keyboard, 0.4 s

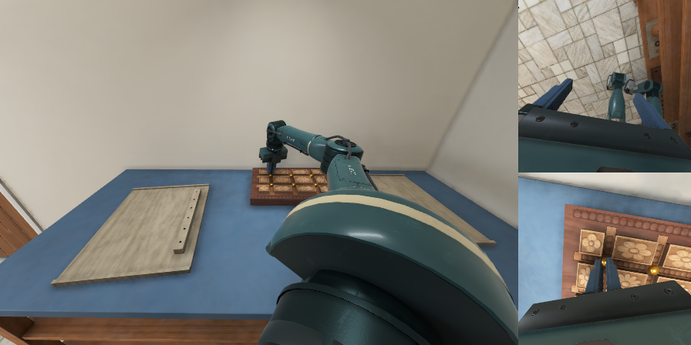R 52 404 714, -8 98 19, 93 0 37, 7. L -379 324 -180, -1 100 0, 54 1 84, 110. Base. Head -57 30. Camera 472, 0 50 87, 100 0 0

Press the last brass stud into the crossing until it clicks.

R> d4 r55 s46 z52
